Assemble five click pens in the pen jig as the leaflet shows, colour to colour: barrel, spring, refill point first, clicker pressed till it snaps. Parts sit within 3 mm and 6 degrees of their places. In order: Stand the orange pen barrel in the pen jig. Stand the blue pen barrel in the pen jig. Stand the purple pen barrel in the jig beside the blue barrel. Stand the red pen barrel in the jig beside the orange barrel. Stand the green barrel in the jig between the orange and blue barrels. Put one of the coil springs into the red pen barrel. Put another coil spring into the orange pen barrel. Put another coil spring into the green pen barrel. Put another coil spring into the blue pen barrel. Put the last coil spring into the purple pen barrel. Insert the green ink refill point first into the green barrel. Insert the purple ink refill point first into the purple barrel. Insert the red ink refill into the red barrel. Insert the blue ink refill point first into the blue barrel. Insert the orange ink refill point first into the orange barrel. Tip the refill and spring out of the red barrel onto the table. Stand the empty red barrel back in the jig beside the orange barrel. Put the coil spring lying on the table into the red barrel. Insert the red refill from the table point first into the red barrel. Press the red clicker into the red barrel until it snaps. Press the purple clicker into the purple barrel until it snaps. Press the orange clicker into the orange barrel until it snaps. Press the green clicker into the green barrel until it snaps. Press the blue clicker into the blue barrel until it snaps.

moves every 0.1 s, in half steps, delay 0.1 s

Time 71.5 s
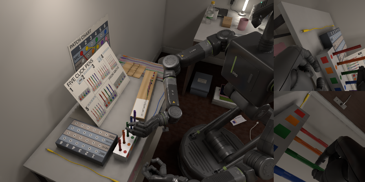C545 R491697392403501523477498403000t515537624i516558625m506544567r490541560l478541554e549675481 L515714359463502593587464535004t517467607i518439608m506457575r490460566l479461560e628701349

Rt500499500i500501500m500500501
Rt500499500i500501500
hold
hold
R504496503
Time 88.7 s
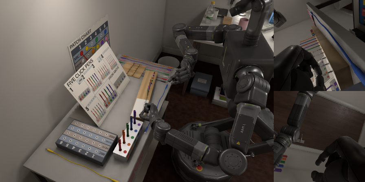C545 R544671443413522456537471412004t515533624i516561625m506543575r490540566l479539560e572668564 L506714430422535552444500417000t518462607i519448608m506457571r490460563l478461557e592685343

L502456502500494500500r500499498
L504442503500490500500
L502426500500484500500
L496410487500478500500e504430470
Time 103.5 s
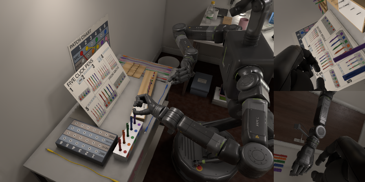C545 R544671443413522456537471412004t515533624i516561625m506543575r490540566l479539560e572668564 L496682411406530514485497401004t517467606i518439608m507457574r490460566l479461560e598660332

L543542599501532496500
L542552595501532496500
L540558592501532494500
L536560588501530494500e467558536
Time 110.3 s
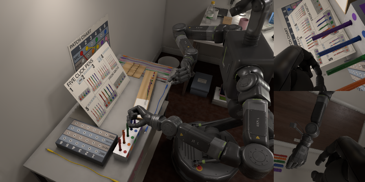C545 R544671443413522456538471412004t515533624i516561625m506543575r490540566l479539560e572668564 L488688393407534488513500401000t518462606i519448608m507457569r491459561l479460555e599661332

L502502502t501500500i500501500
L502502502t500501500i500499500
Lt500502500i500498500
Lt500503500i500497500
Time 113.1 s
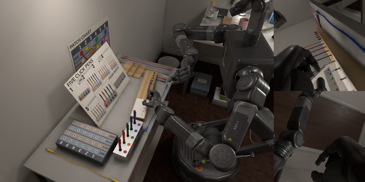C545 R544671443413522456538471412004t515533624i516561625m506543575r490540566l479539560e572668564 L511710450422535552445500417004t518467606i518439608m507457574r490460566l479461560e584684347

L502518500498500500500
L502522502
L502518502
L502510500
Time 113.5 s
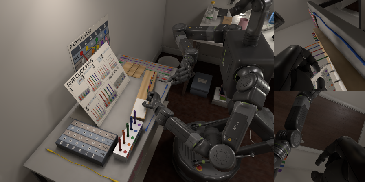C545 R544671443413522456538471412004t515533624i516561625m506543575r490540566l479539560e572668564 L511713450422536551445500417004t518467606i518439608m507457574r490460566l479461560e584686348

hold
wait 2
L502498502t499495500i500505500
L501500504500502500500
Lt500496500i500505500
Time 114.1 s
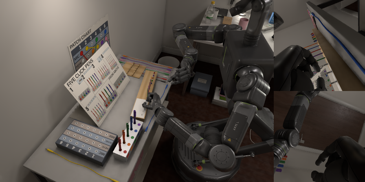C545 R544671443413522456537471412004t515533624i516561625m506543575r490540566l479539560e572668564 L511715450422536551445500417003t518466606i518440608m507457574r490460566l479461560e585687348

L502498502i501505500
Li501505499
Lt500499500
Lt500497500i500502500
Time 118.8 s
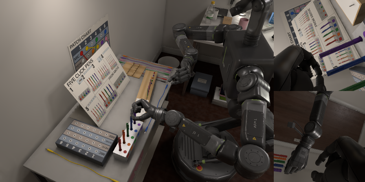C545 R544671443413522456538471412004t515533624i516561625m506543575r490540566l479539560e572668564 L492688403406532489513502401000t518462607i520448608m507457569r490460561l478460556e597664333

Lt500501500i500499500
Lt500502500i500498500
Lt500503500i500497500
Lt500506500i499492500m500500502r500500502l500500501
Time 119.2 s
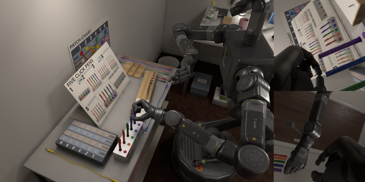C545 R544671443413522456537471412004t515533624i516561625m506543575r490540566l479539560e572668564 L492688403406532489513502401000t517464607i519447608m507457569r490460561l478460556e597664333

Lt500504500m500500504l501501502
L502494500t500501500r500500502l501501503
L502478500m499500503r500500502
L502458502500502500500r500500502l500500502
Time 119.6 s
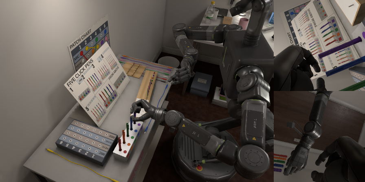C545 R544671443413522456537471412004t515533624i516561625m506543575r490540566l479539560e572668564 L492688403406532489513502401004t517467607i519439608m507457573r490460564l479461558e597664333

L502438502500508500500r500500502
L502428502498516500500
L509432511498522500500i499500499
L514446528500526498500
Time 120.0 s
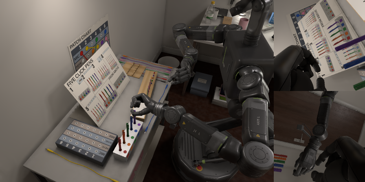C545 R544671443413522456538471412004t515533624i516561625m506543575r490540566l479539560e572668564 L492676403406532495506501400004t517467607i518439608m506457574r490460566l479461560e597658332

L521478551500530498500
L529518571500530500500
L533550583498528500500
L535562586498528498500
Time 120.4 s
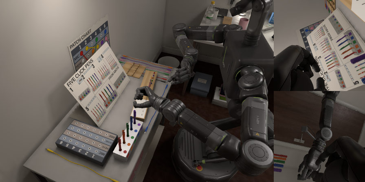C545 R544671443413522456537471412004t515533624i516561625m506543575r490540566l479539560e572668564 L497675414407533513487501401004t517467607i518439608m506457574r490460566l479461560e595656333

L535562586498528498500
L535562586500526500500e465536521
L534564587500526500500e462540525
L532560587498526500500
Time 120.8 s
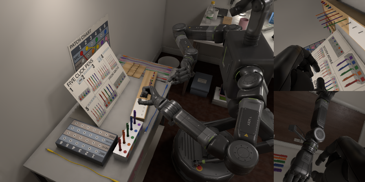C545 R544671443413522456537471412004t515533624i516561625m506543575r490540566l479539560e572668564 L503688431411534530469500405004t517467607i518439608m506457574r490460566l479461560e589663336

L532562587498528498500
L533560583498526498500
L532558575500524498500
L526550562500520500500
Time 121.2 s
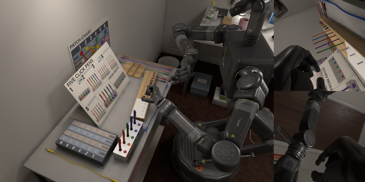C545 R544671443413522456537471412004t515533624i516561625m506543575r490540566l479539560e572668564 L509699447417535543454500411004t517467607i518439608m506457574r490460566l479461560e582673343

L518544545500514500500
L511536526498508500500
L507524511
hold
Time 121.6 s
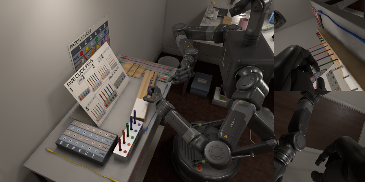C545 R544671443413522456537471412004t515533624i516561625m506543575r490540566l479539560e572668564 L513710457422536552445500417004t517467607i518439608m506457574r490460566l479461560e579682349

L502500500
hold
hold
L502508500
L502518500
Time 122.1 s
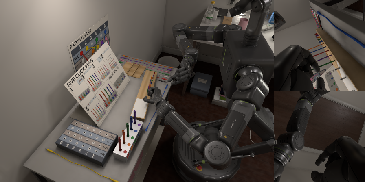C545 R544671443413522456538471412004t515533624i516561625m506543575r490540566l479539560e572668564 L513710457422536552445500417004t517467607i518439608m506457574r490460566l479461560e579683349

L504522501502500500500e506512503
L502518500e504508503
Le504506503
hold
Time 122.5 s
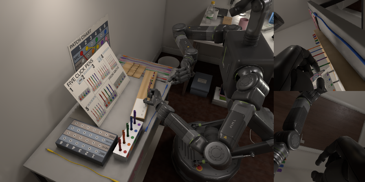C545 R544671443413522456537471412004t515533624i516561625m506543575r490540566l479539560e572668564 L513714456422535552445500417004t517467607i518439608m506457574r490460566l479461560e580685350

L502498502
hold
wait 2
L502498500498500500500t500498500i500503500
L502500500t500495500i500505500
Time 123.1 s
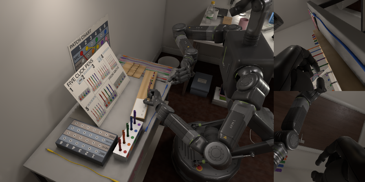C545 R544671443413522456537471412004t515533624i516561625m506543575r490540566l479539560e572668564 L513715456422535552445500417004t517467607i518439608m506457574r490460566l479461560e580686350

hold
Li500505500
Li500505500
Lt500499500i500505500
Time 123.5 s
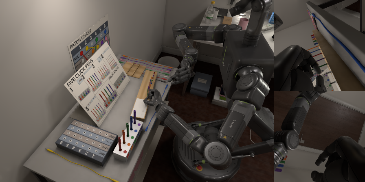C545 R544671443413522456537471412004t515533624i516561625m506543575r490540566l479539560e572668564 L513715456422536552445500417000t517462607i518444608m506457574r490460566l479461560e580685350

Lt500498500i500504500
Lt500496500
Lt501499498i501502498
L502496500t501498498i501503497m500500498r500500498l500500498
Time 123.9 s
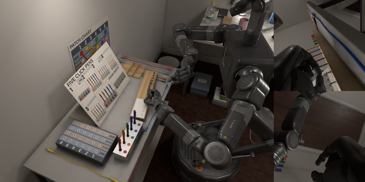C545 R544671443413522456537471412004t515533624i516561625m506543575r490540566l479539560e572668564 L513715456422536552445500417000t517461607i519447609m506457574r490460566l479461560e580685350

L502484500m500500497r500500497
L502472500r500500497l501500497
L501464496500498500500m500500497r500500497
L497462490500496500500
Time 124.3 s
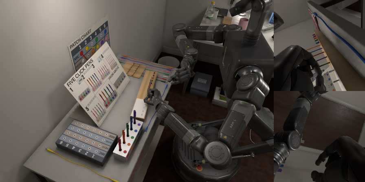C545 R544671443413522456537471412004t515533624i516561625m506543575r490540566l479539560e572668564 L513713456422536552445500417000t518462607i519447608m506457571r490460563l479461557e580684349

L493454475500490500500i500502499m500499498r500499498l500499499
L487446460500484500500
L483432447500478500500
L478422438500476500500
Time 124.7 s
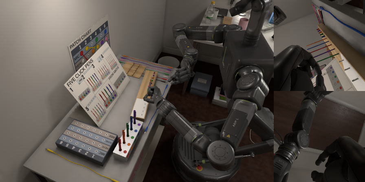C545 R544671443413522456538471412004t515533624i516561625m506543575r490540566l479539560e572668564 L511705451419536547450500413000t518462607i519447608m506456569r490459561l479460555e580677345

L477416434500474500500
L477416432500474500500
L477414432500472500500
L477416434500472500500
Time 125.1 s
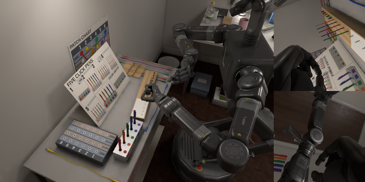C545 R544671443413522456538471412004t515533624i516561625m506543575r490540566l479539560e572668564 L506689437412536532466500406000t518462607i519447608m506456569r490459561l479460555e585665338

L475414434500472500500
L475416434500474500500
L475420434500472500500
L475434434500468500500
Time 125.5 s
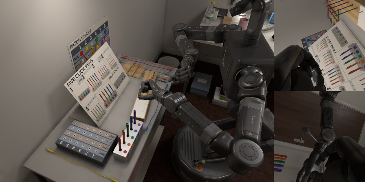C545 R544671443413522456538471412004t515533624i516561625m506543575r490540566l479539560e572668564 L500673424408536515484500401000t518462607i519447608m506456569r490459561l479460555e590658335

L482488453500468500500
L489542474498468500500
L497572494500476500500e497520504
L500570502500484502500
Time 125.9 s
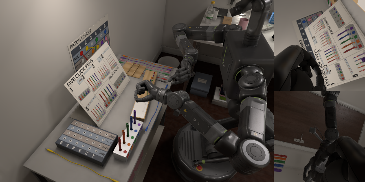C545 R544671443413522456538471412004t515533624i516561625m506543575r490540566l479539560e572668564 L496669412407537495505499400000t518462607i519447608m506456569r490459561l479460555e592657334

L502554502500492502500
L504538503
L504518503500498500500
L502506502
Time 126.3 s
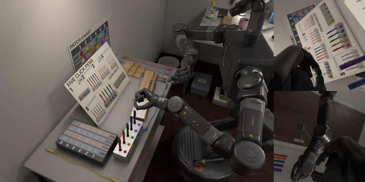C545 R544671443413522456537471412004t515533624i516561625m506543575r490540566l479539560e572668564 L496681412407536488512500401000t518462607i519447608m506456569r490459561l479460555e592661334

hold
hold
L502500502496500501500
L502502500492500503500
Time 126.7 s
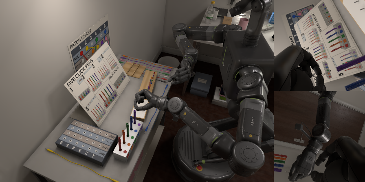C545 R544671443413522456538471412004t515533624i516561625m506543575r490540566l479539560e572668564 L496682412408536488513500401000t518462607i519447608m506456569r490459561l479460555e592661334

L502502502489500505500
L502502502489500505500
L502506502
L502510500
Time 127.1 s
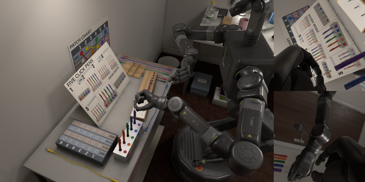C545 R544671443413522456537471412004t515533624i516561625m506543575r490540566l479539560e572668564 L496683412407533485513493401000t518462607i519447608m506456569r490459561l479460555e591662335

L502512500
L502512502
L502514502
L502516502
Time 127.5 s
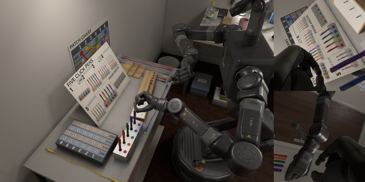C545 R544671443413522456538471412004t515533624i516561625m506543575r490540566l479539560e572668564 L496686412407533485513493401000t518462607i519447608m506456569r490459561l479460555e592663335

hold
L502502500
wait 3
L502500502t500499499i500501499
L502504502t500501500i500501500
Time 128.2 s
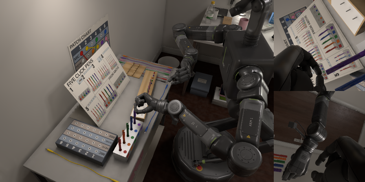C545 R544671443413522456538471412004t515533624i516561625m506543575r490540566l479539560e572668564 L496688412407533485513493401000t518462607i519447608m506456569r490459561l479460555e592664335

Li500499500
Lt500502500i500498500
Lt500503500i499495500m500500501r500500501
Lt500505500i499493500m500500502r500500502l500500502
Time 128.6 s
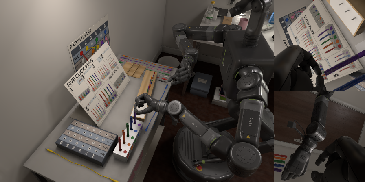C545 R544671443413522456537471412004t515533624i516561625m506543575r490540566l479539560e572668564 L496689412407533485513493401000t518463606i519447608m506456569r490459561l479460555e592664335

Lt500503500m500500502
L502494502m500500502r500500502
L502482502m500500502r500500502l500500502
L502468502m500500502r500500502
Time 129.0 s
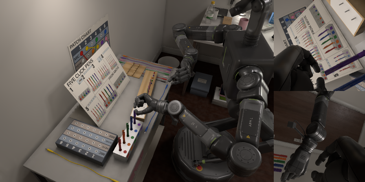C545 R544671443413522456538471412004t515533624i516561625m506543575r490540566l479539560e572668564 L496689412407533485513493401004t518467606i518440608m506456571r490459563l478460557e592664335

L504464501m500500502r500500502
L504468501m500500502l500501501
L502480502r500501501
L502490502l501501501
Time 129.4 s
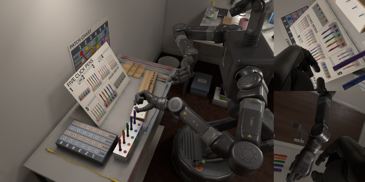C545 R544671443413522456538471412004t515533624i516561625m506543575r490540566l479539560e572668564 L496683412407533485513493401004t518467606i518439608m506456573r490459565l478460559e592662335

L502496502l501500500
hold
hold
R495496503497502494500 Lt500499500i500501500
R489494507496504487500
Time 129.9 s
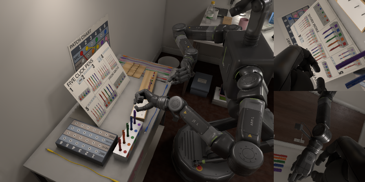C545 R544671443413522456537471412004t515533624i516561625m506543575r490540566l479539560e572668564 L496682412407533485513493401004t518467606i518439608m506456574r490460566l479461560e592662335

R481492507493506479500
R475490509490508472500
R470490510488510466500
R468488512487510464500
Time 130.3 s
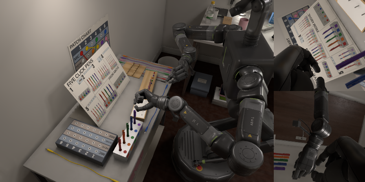C545 R541670444415530457532464412004t515533624i516561625m506543575r490540566l479539560e572667564 L496682412407533485513493401003t518466606i518440608m506456574r490460566l479461560e591662335

R466488512487510464500
R466488512487510464500
R466488512489510464500e496472501
R466488512489510464500e496470501
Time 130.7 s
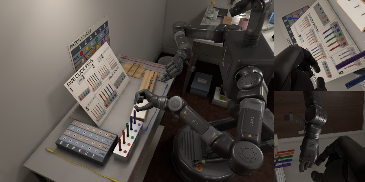C545 R535669446421547460515451414004t515533624i516561625m506543575r490540566l479539560e571664564 L496682412407533485513493401003t518466606i518440608m506456574r490460566l479461560e591662335

R466486512487512464500e496472501
R466488512487512464500e494478497
R466488512487510464500e496476499
R464488513487510464500
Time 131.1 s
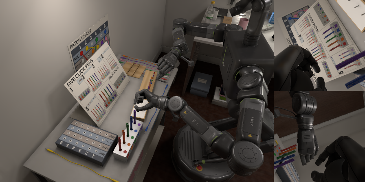C545 R527668448434563460493442419004t515533624i516561625m506543575r490540566l479539560e571659565 L496682412407533485513493401003t518466606i518440608m506456574r490460566l479461560e592661335

R464488513487510464500
R464490513487510464500
R464490513487510464500
R466490513489512464500
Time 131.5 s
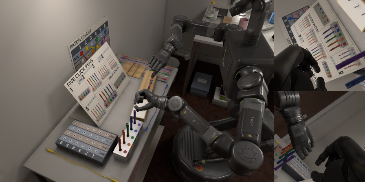C545 R520666450449575458472439426004t515533624i516561625m506543575r490540566l479539560e570654565 L496682412407533485513493401003t518466606i518440608m506456574r490460566l479461560e592661335

R466490512489512464500
R466490512487510464500 L502494502
R464492513487510464500 L503480508500504498500
R464490515487510464500 L505462519498508498500
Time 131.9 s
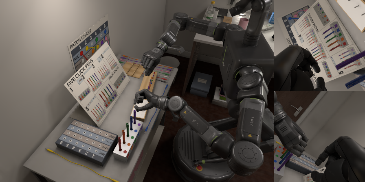C545 R513665452465582454452443434004t515533624i516561625m506543575r490540566l479539560e569649564 L496682412407533485513493401003t518466606i518440608m506456574r490460566l479461560e592661335

R464490515487510464500e493474489 L510444534499514496500
R464490513487512464500 L514436548497518495500
R464492513487512462500 L519438565497526494500
R464492513487510464500 L523446580499534494500
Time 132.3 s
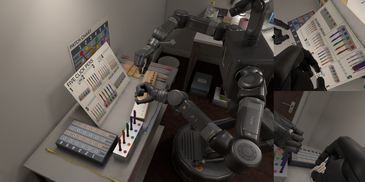C545 R506664454483584448434451443004t515533624i516561625m506543575r490540566l479539560e568644562 L497673418407535493505492400003t518466606i518440608m506456574r490460566l479461560e588659336

R464492515489510464500 L527462586501536496500
R466492513489510464500 L530476589502538498500
R466492513487512464500 L534492589504538501500
R466494513487512464500 L536504588508538501500
